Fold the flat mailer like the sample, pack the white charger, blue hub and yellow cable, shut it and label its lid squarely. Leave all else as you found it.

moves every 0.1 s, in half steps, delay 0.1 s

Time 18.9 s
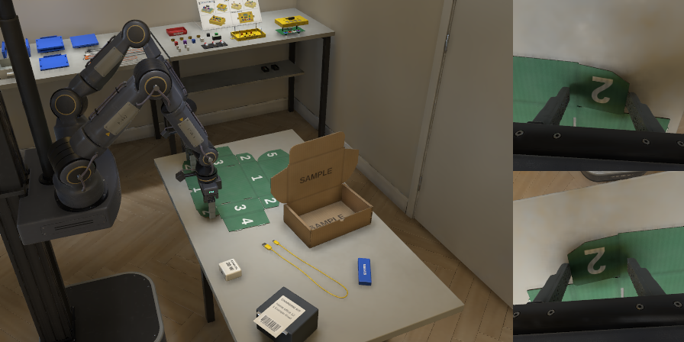C533 R456762600499600504470496595077e425634580 L433763671501600496469504595077e393637686

R492468519506500502500 L506468477494500498500e484490513
R489466524508500503500 L508466474491502496500
R487464530514500504500 L510462468484502494500
R485462536522500507500 L511462462478500493500
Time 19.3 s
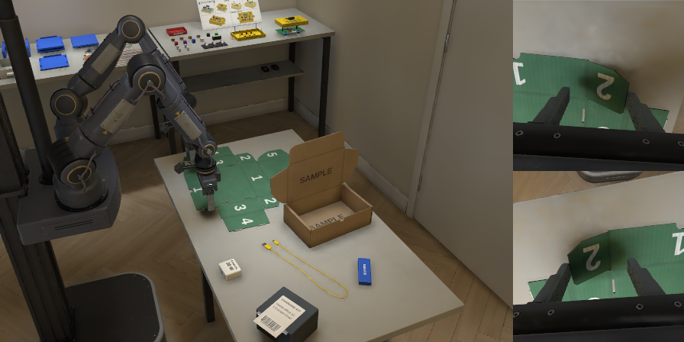C533 R454755604498600508470492595077e422630577 L434755667502600492470508595077e389634688

R484466542525500510500 L513468456475500490500
R482476548525498510482 L516476451475500490481
R482496548520498506500 L516496448478502493500
R483518547517500504464 L515518452482502495464
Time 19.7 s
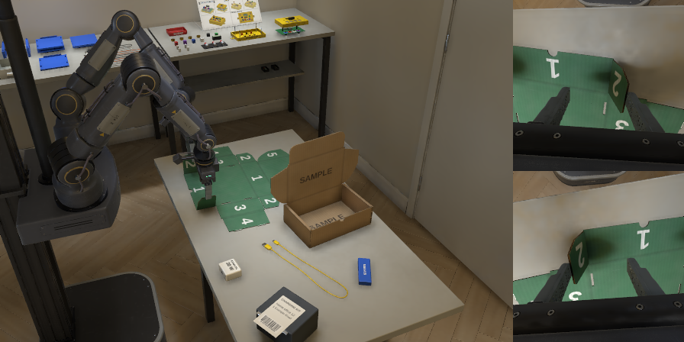C533 R452748612494597521470478593076e422628570 L437748659507598479470522593075e385633693

R483538544517500507500 L513540456482502495500
R485558540520498509460 L511556466482500495471
R491562535523500508460 L506564477482500495500
R490536525523500506460 L507544476480500491500
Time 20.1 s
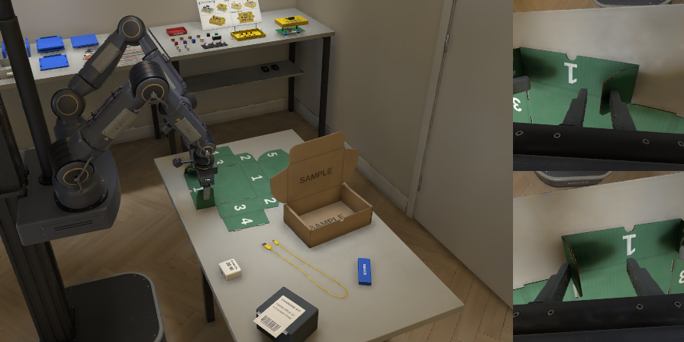C533 R450757620489594532472467590065e429636568 L440757652510594468471533590030e391641696

R488528514517500504464 L501530481483500493500
R491524511512500503500 L499524487489500495500
R496516507 L500518493
R498506503 L499506497
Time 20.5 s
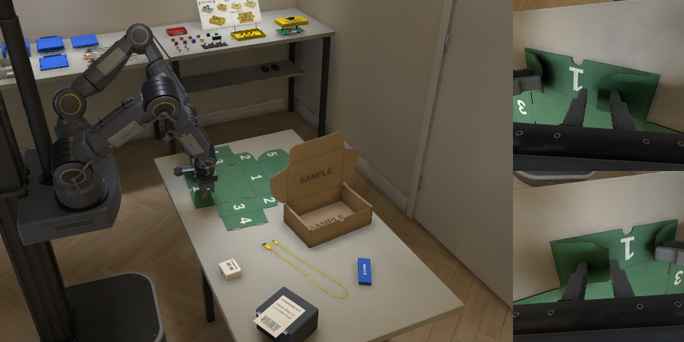C533 R448763622487591540472458587029e434643563 L440763649513591460472542586030e393648702

R499480497497500498500 L499480502504500501500
R501454491489500495500 L496452507511500505500
R505430482480500494500 L491430518519500508500
R508424470476500493500 L487424530523500508500
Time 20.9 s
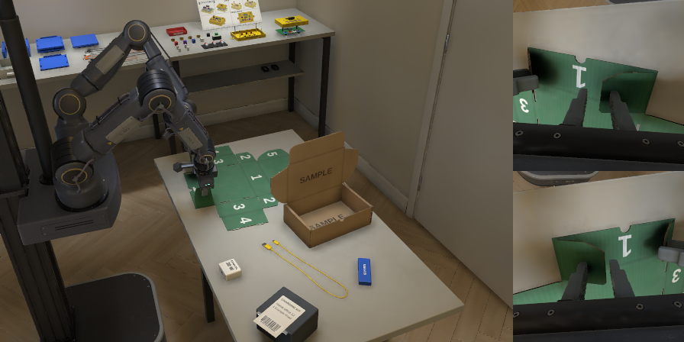C533 R449754620490594533472466589029e427634567 L439755651510594467471534589030e389640696

R515434452474500492500 L482436548526500508500
R523452441475500490500 L483452561526500508500
R537472460483500493500 L506472552517500507500
R555484486491500496540 L536482543509500504540
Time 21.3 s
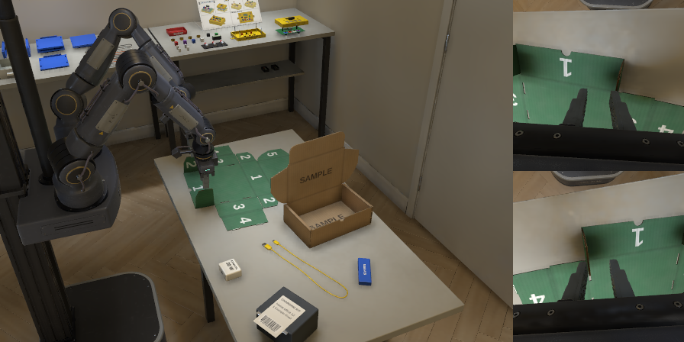C533 R454743610495598517470482594029e418625570 L438744662506598483470517594030e383630691

R577508504494500498540 L564508545506500502540
R596526507494500498540 L581528552506500502540
R604536507494500498540 L587538556506500502540
R605538508494500498537 L589536557506500502540e558576510
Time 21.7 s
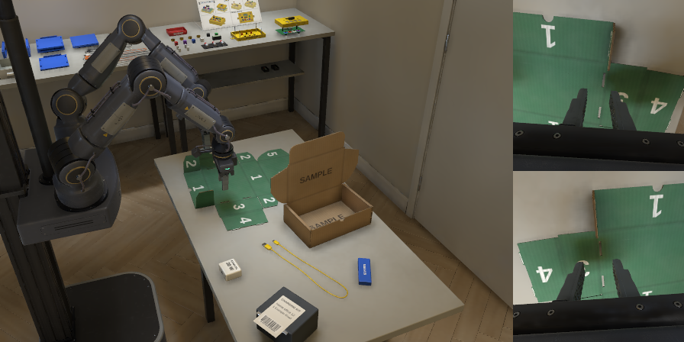C533 R471747611496599513470486594045e424631574 L452747671504599487470513594036e389636691

R604538507492500497500 L586536558506500502531
R604536507493500496500 L586536558507500500500
R606538506493500496500 L588538559507500500500
R602540506495500497500 L586540555507500500500
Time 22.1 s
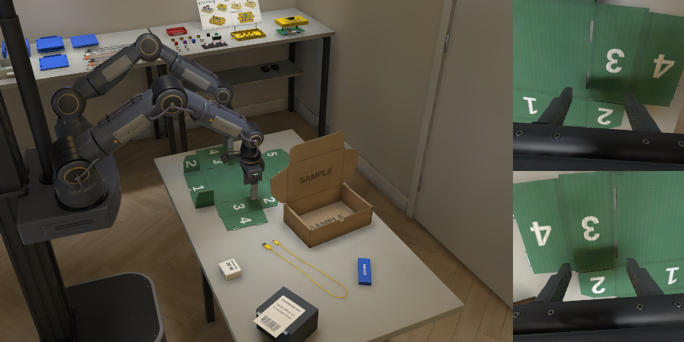C533 R497756613497600507470492595075e438654582 L474756685502600492469508595075e404658691

R570544506 L559546537
R538548504499500497500 L532550521503500499500
R513538502 L512540508
R503526499 L502526501
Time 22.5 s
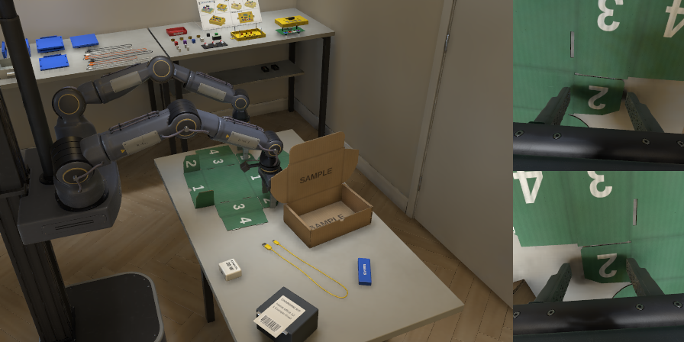C533 R507766613497600506470494595075e443670585 L483766690501600494470506595075e410674689

R498512499 L497512501
L497502501
hold
hold
R489502517 L502502494
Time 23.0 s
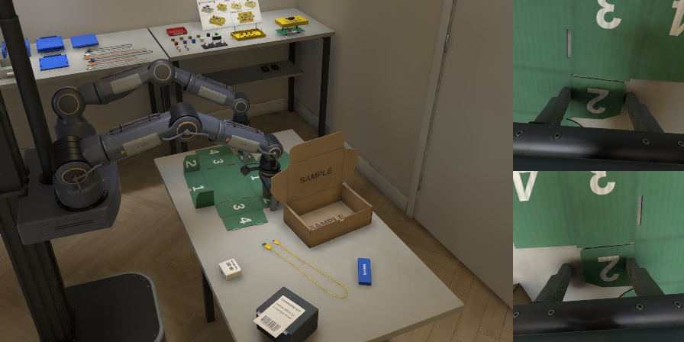C533 R507767613498600506470494595074e444671585 L483767690502600495470506595074e410675689

R483500532500502500500 L504500486500502500500
R484500530 L506500484
R491500513 L502500489
R492496509 L501496491
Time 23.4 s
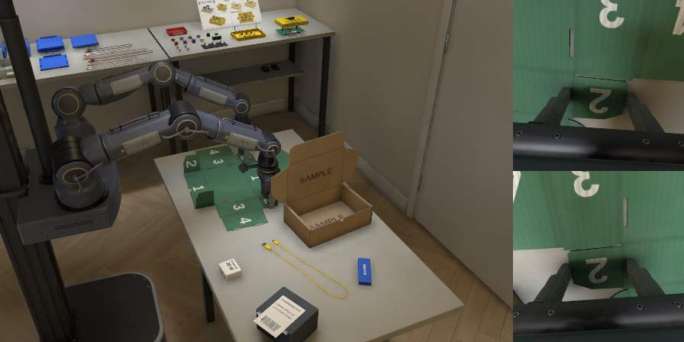C533 R506767617499600504471496596076e443671588 L483767689501600496470505595076e411676687

R492492509 L499494490
R493488510 L499488490
R494484508 L501484488
R493480510 L502480487
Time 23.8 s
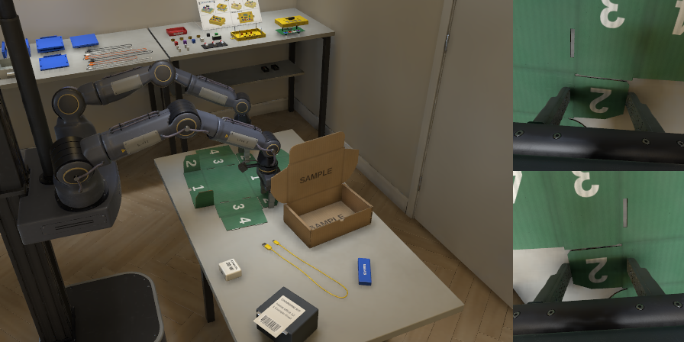C533 R505766617498600504471496596076e442669588 L483766689501600496470504595076e411675687

R493478510 L500478486
R493474514 L501474484
R492472516 L503472481
R491468520506500502500 L504468476494500498500
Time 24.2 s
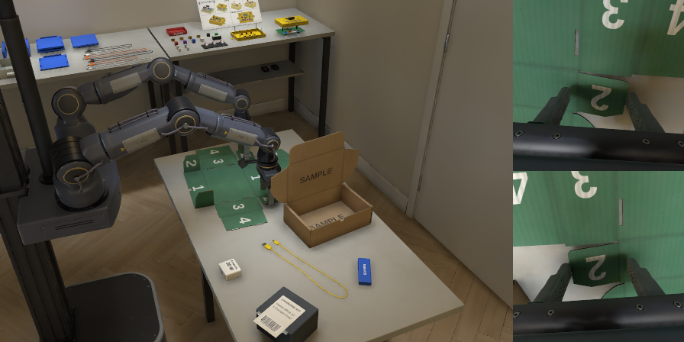C533 R505762618499600504471496596076e441666588 L484762688501600496470504595076e411672687

R490466525509500501500 L506466473491500496500
R486462532514500504500 L508464467484502494500
R484462538520498506500 L510462461480502494500
R483468544526498508500 L512466453477500492500
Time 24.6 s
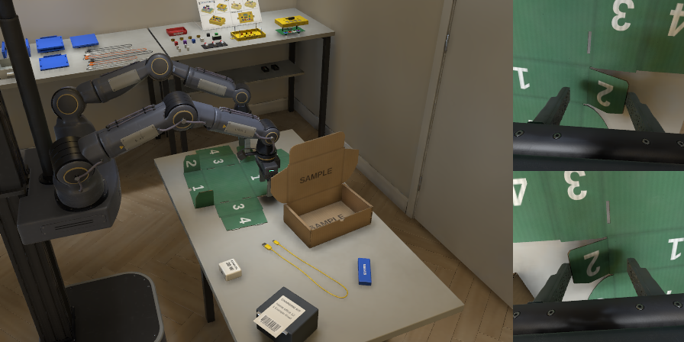C533 R504754622497599510471490595076e441662586 L485754684503599490471510595076e409668688

R482476548526500508482 L513476448475500490482
R481496550522500507500 L513496448478500493500
R480518547516500506465 L513518451483500496465
R482538545516498508500 L512538453483502496500
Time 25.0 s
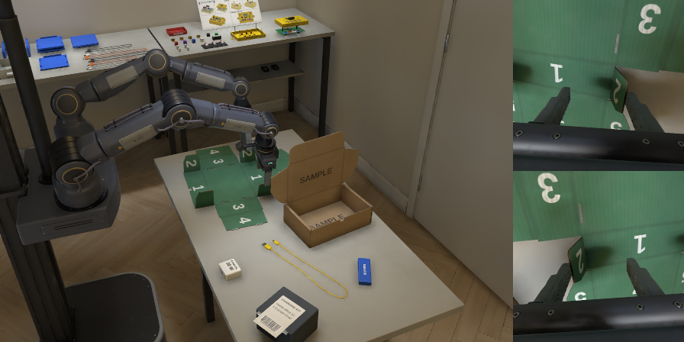C533 R502748630494597523472476593074e441661585 L487748676508597478471523593075e409667688

R484558538518498509464 L511558459481502497460
R489570524519500508500 L508576470479502495469
R491560520520500506500 L505576482480500494500
R489528519517500504500 L502532479482500491500
